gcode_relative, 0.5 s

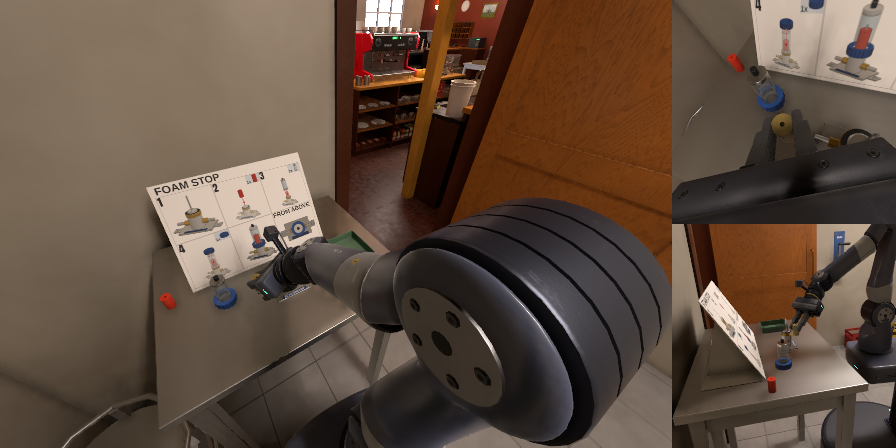R 437 131 106, 58 51 -64, 66 -75 0, 21. Camera 18 117 580, 70 -33 -63, -43 -91 0

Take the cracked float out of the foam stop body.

G91 G1 X-18.8 Y50.1 Z-61.6 A0.3 B0.0 C6.8 S0.3
